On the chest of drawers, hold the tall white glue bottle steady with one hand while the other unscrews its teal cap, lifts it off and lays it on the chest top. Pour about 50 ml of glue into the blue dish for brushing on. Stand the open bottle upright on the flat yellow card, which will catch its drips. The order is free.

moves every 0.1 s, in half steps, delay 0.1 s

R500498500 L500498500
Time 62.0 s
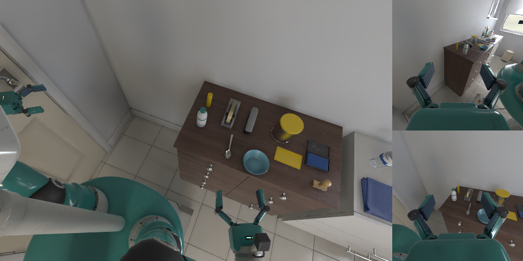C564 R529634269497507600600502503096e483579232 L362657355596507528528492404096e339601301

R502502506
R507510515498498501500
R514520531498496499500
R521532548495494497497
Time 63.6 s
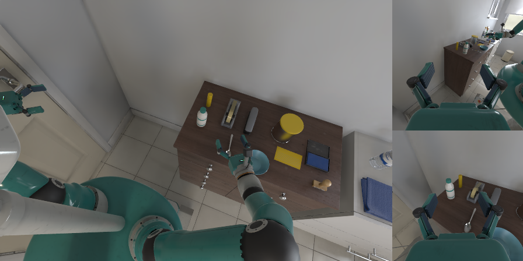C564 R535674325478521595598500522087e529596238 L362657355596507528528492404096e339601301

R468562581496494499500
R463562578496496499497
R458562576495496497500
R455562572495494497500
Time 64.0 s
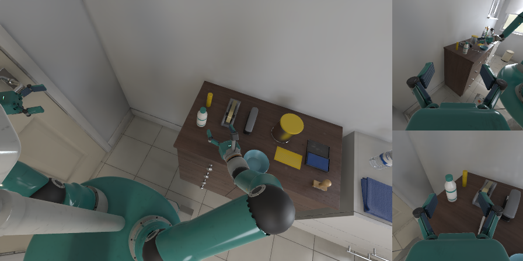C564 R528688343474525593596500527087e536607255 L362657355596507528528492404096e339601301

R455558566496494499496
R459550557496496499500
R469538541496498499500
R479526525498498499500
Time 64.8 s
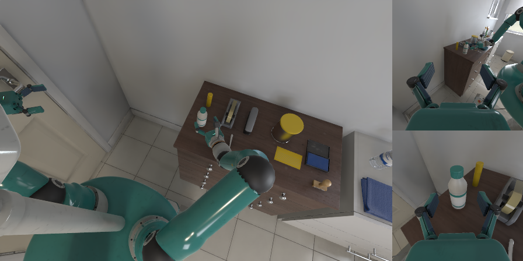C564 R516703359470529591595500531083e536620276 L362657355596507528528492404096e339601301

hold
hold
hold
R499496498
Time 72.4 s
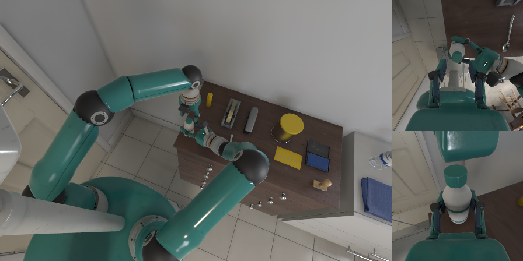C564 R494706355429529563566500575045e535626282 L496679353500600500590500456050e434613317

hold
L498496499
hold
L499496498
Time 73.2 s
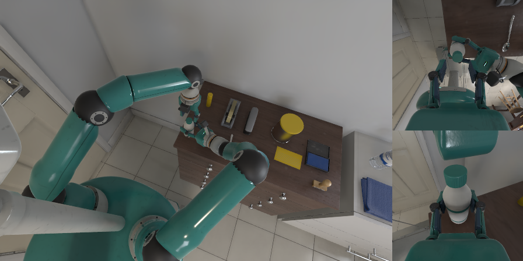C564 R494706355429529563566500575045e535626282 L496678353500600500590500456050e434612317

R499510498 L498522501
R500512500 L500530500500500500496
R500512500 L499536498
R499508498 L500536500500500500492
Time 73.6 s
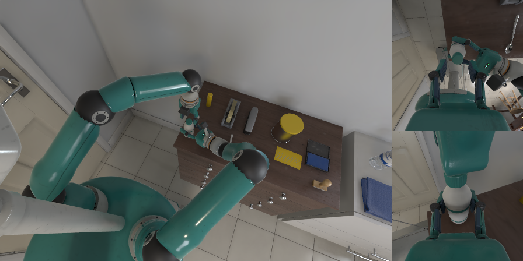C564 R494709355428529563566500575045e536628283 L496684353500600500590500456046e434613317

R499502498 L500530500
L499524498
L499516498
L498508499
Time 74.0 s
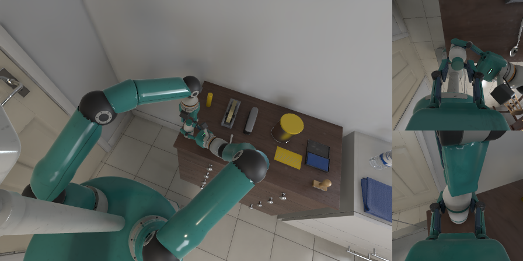C564 R494710355428529563566500575045e536629284 L496691353500600500590500456041e435615319

L499502498
L499498498502500499497
hold
L500496500500500500460
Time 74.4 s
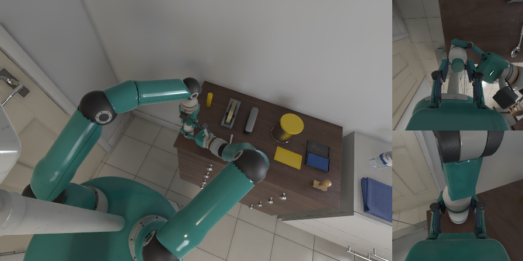C564 R494710355428529563566500575045e536629284 L496692353500600500590500456040e435616319

hold
hold
hold
hold
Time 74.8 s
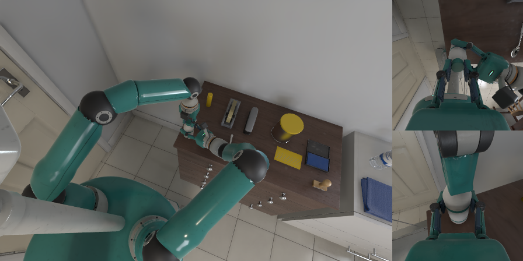C564 R494710355429529563566500575045e536629284 L496692353500600500590500456026e435616319

hold
hold
hold
L499498498500454500500
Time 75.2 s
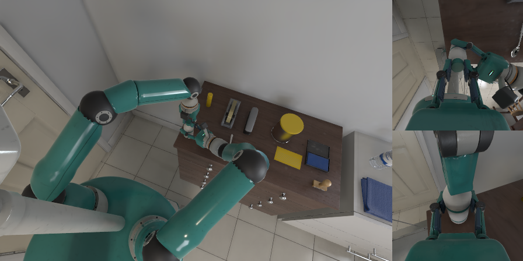C564 R494710355429529563566500575045e536629284 L496692353500600500590500456026e435616319

L499498498500408500500
L499498498500390500500
L499498498500388500500
L500498500500388500500
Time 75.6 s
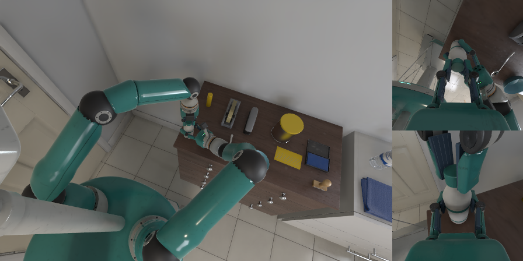C564 R494710354428529563566500575045e536629284 L496692353500600500598500519026e435615319

L500498500500390500500
L498498501500390500500
L498500499500390500500
L498500499501390502500
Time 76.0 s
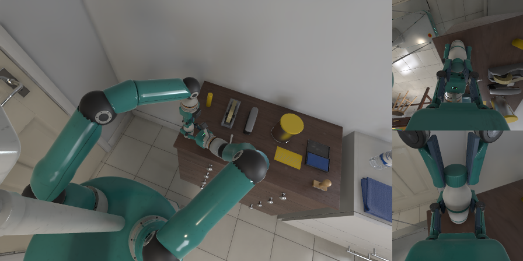C564 R494710354428529563566500575045e536629284 L496692353501600500552500586026e435615319

L499500498501390502500
L499500498500390500500
L498500499500390500500
L498500499498390501500
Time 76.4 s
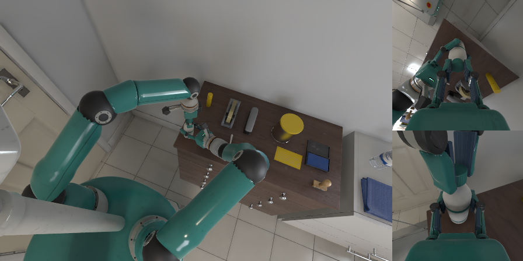C564 R494710354428529563566500575045e536629284 L496692353501600500471500596026e435615319

L498500499498390501500
L499502498501390502500
L499502498501390502500
L499502498500390500500
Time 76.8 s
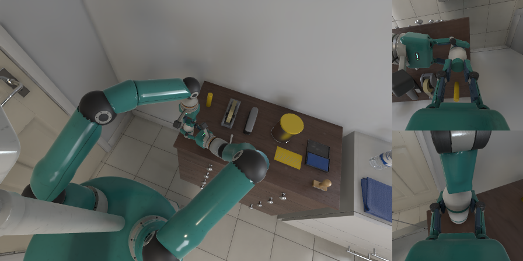C564 R494710354428529563566500575045e536629284 L496692353500600501410500543026e435615319

L498502499500390500500
L498502499498392501500
L499502498498392501500
L499502498500390500500
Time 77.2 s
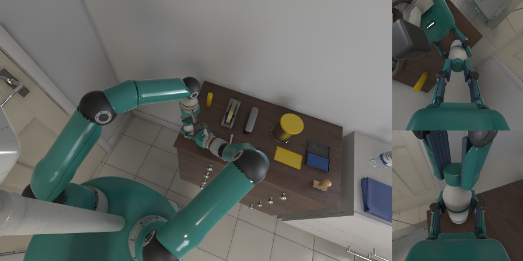C564 R494710354428529563566500575045e536629284 L496692353500600500407500463026e435615319

L499502498500390500500
L499504498500390500500
L499504498500390500500
L499504498500390500500
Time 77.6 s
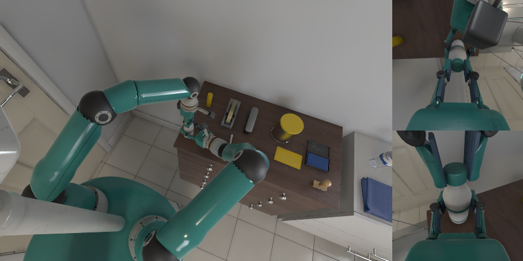C564 R494710354428529563566500575045e536629284 L496691353500600500465500406026e435615319

L499502498500398500500
L499494498500436500500
L499488498
L500486500500496500500
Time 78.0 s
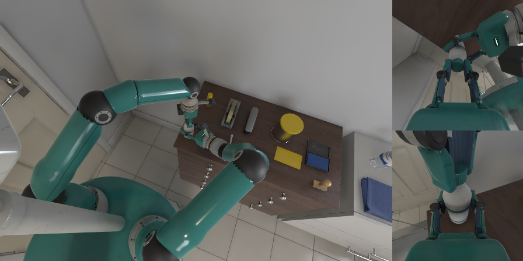C564 R494710354428529563566500575045e536629284 L496691353500600500524500403026e435615319

hold
hold
hold
L499490498
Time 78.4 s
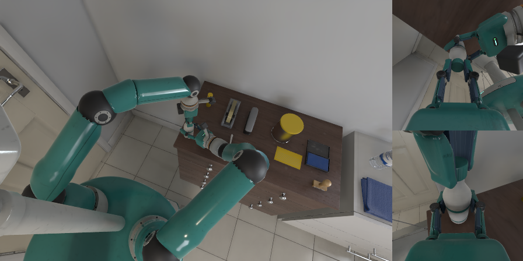C564 R494710354428529563566500575045e536629284 L496690353500600500524500403026e435615318

L499478498
L499462498
R499496498 L501450498
R499488498 L501444498
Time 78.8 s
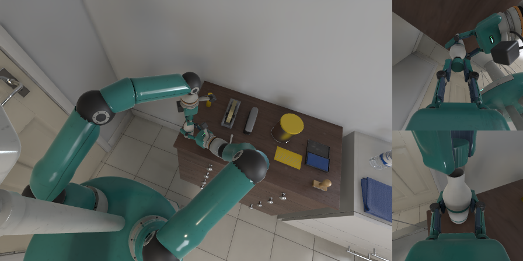C564 R494710354428529563566500575045e536629284 L496684353500600500524500403026e435614318

R499476498 L499446498
R499464498 L498458499
R498458499 L498472499
R498460501 L500486500
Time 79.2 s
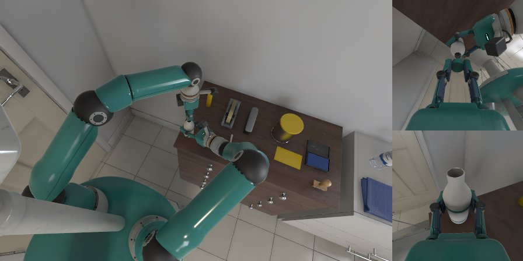C564 R494705354429530564567500575045e535625282 L496675353500600500524500403026e434612316

R500470500
R499484498
L499498498
hold
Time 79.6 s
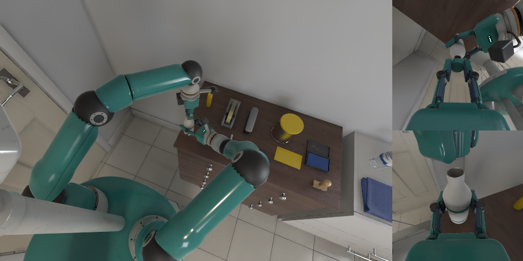C564 R494700354429530563566500575045e534621280 L496674353500600500524500403026e434612316

hold
R510492493498502499500
R523486485494502495500
R540482473489504491500
R555478462481508487500 L499498498
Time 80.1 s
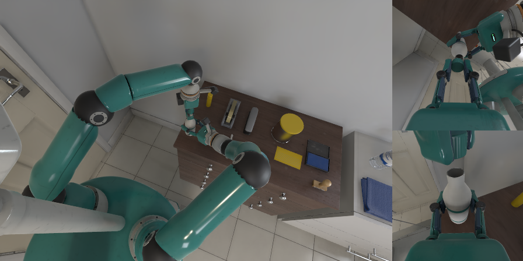C564 R497699353430532563567501574045e534619278 L496674353500600500524500403026e434612316

R573478452476510482500 L499510498
R584482445473510481500 L499524498
R589486441473510479500 L500546500
R591490441473510479500 L498566501
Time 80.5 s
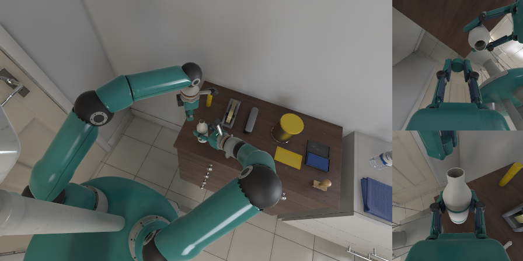C564 R512695343439550561572504569045e534609265 L496677353500600500524500403026e434612316

R591496441471512480500 L498584499
R591500441471512480500 L499594498
R593504440470512478500 L499600498
R593506440470512478500 L500600500
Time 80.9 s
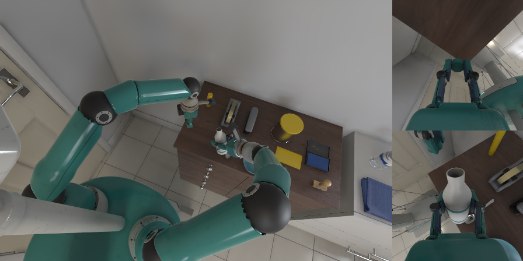C564 R532694330453570553579507561045e533603255 L496695353500600500524500403026e436617319

R591510441470510478500 L500590500
R591514441471510480500 L499578498
R590516439471512480500 L499558498
R590520439470512478500 L499540498
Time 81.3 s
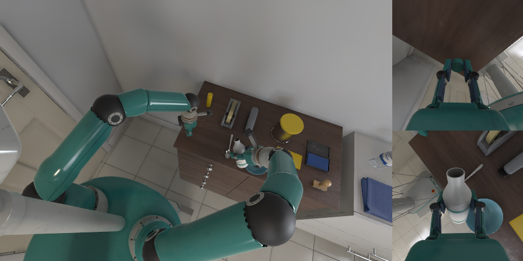C564 R552697317469586540585506553045e533602250 L496715353500600500524500403026e439625323

R589526441470512478500 L500520500
R585530443473510479500 L500508500500500500518
R576530449476510482500 L500500500
R562530458479508486500
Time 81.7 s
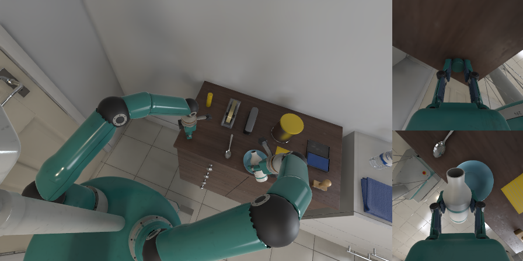C564 R571703305486596522590503544045e537605250 L496722353500600500524500403026e440628324

R545524469486506488500
R528516481491504492500
R512506490
R503500497498500499500
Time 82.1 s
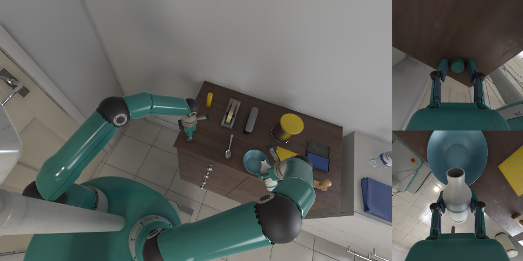C564 R581708298494599512592500539045e540609251 L496722353500600500524500403044e440628324

hold
hold
hold
hold
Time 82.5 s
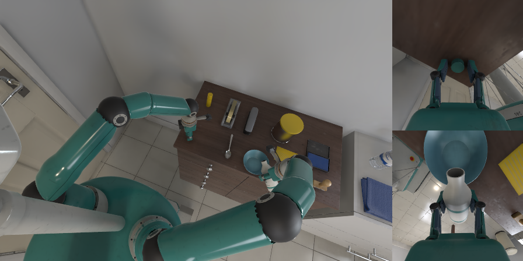C564 R582709297495599511592500539045e540610252 L496722353500600500524500403044e440628324

L499488498
L499476498
L503458495501502496500
L506444492500502492506
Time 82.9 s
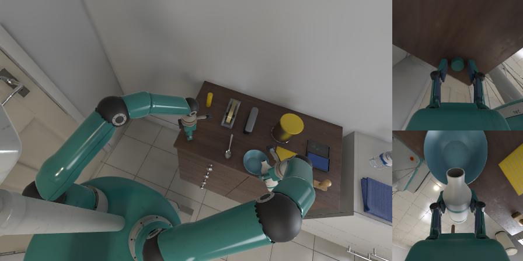C564 R582709297495599511592500539045e541610252 L496720353500600500524500403044e440627324

L512426486502504487500
L516414478502506480514
L525406471503508474500
L529406466503508468508
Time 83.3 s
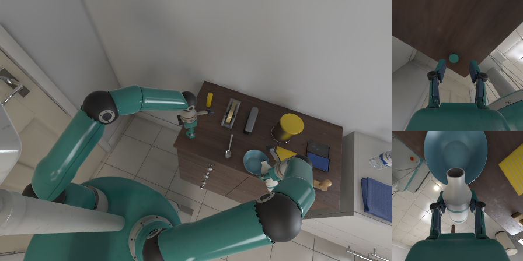C564 R582709297495599511592500539045e541610252 L499705350510599501521499402058e435616320

L531408463503510463500
L533408463503510463512
L536408460503510461500
L537408457504512459514
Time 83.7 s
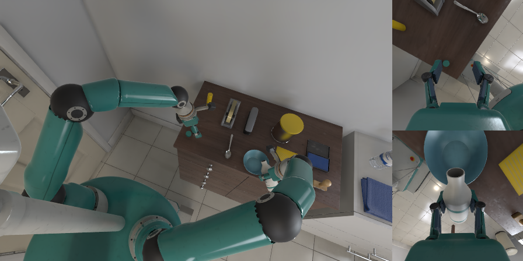C564 R582709297495599511592500539045e541610252 L506685342536593503514498401071e425602313

L537410457504512457500
L538414455503512455513
L537424457504512459500
L531436463504510465506
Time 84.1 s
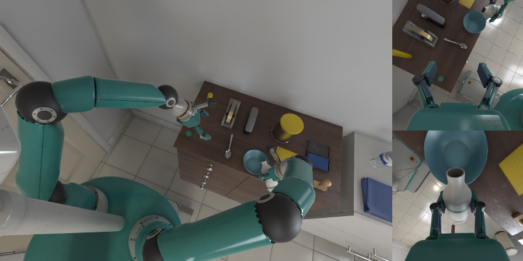C564 R582709297495599511592500539045e541610252 L514666333563577501504498400090e415594307

L523454472502508472500
L516470483500506481500
L508484493
L501492498
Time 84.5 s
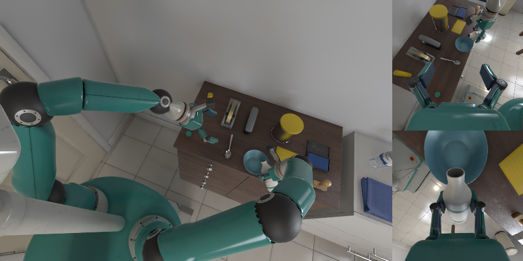C564 R582709297495599511592500539045e541610252 L520655327578563498498500400096e412591305

L499496498
hold
hold
hold
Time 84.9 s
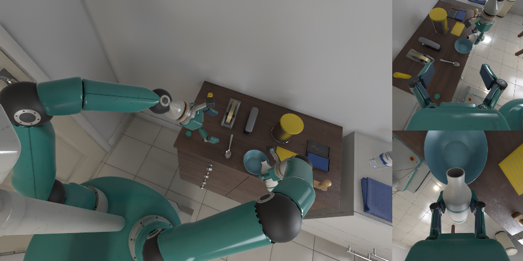C564 R582709297495599511592500539045e540610252 L520655327578562498498500400096e412591304

hold
hold
hold
hold
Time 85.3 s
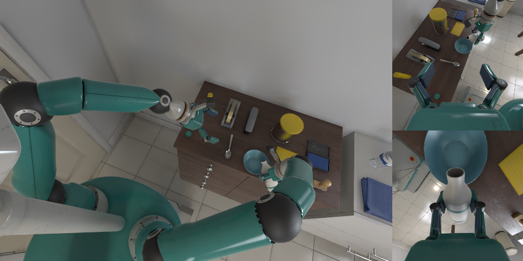C564 R582709297495599511592500539045e540610252 L520655327578562498498500400096e412591305

hold
hold
hold
hold
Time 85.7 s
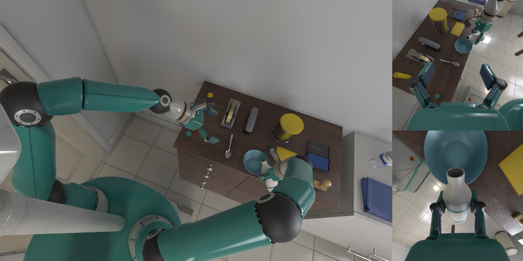C564 R582709297495599511592500539045e541610252 L520655327578562498498500400096e412591305

hold
hold
hold
hold
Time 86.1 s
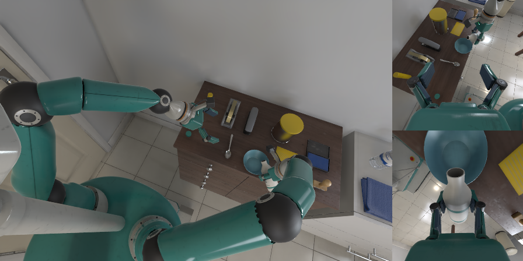C564 R582709297495599511592500539045e541610252 L520655327578562498498500400096e412591305

hold
hold
hold
hold
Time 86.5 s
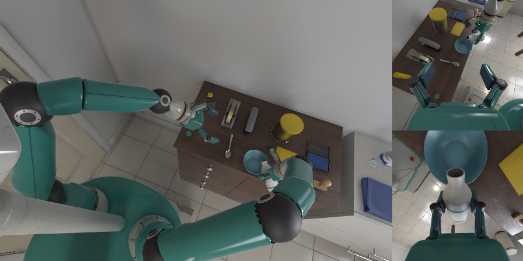C564 R582709297495599511592500539045e541610252 L520655327578562498498500400096e412591305

hold
hold
hold
hold
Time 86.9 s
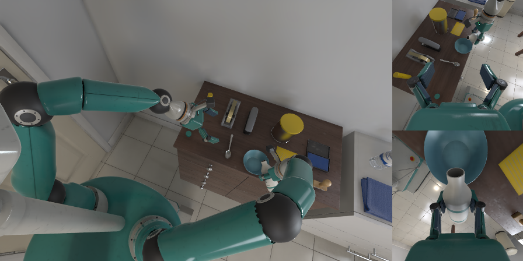C564 R582709297495599511592500539045e541610252 L520655327578562498498500400096e412591305

hold
hold
hold
hold
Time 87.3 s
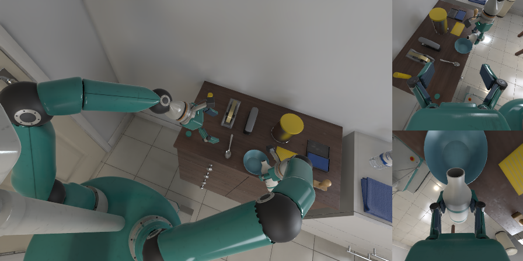C564 R582709297495599511592500539045e541610252 L520655327578562498498500400096e412591305

hold
hold
hold
hold
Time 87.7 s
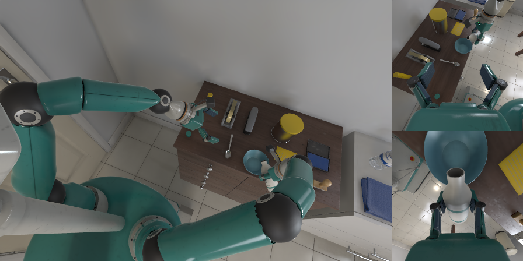C564 R582709297495599511592500539045e541610252 L520655327578562498498500400096e412591305

hold
hold
hold
hold
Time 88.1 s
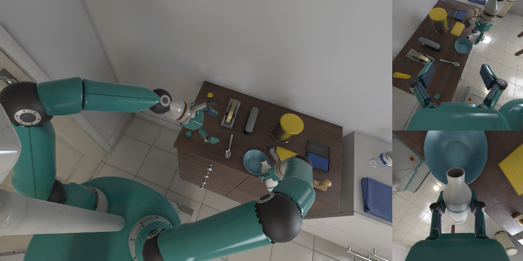C564 R582709297495599511592500539045e541610252 L520655327578562498498500400096e412591305

R498496499486500494500
R498496499471500488500
R500496500469500487500
R500496500473500487500
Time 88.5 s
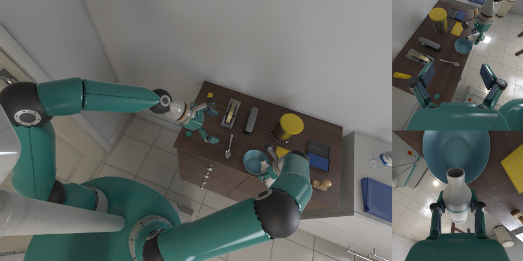C564 R582709297499600501592501539045e540610255 L520655327578562498498500400096e412591305

R501496498478500488500
R499496498481500491500
R500496500483500493500
R500496500488500493500
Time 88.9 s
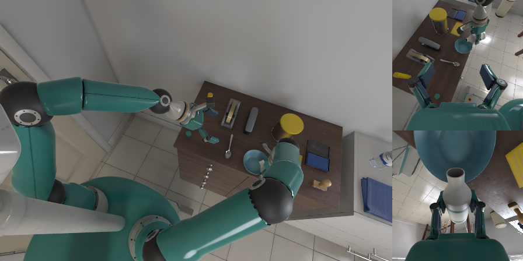C564 R582709297507598483592500539045e539612261 L520655327578562498498500400096e412591304

R498496499490498495500
R498494499491498497500
R500494500493500498500
R500496500493500498500
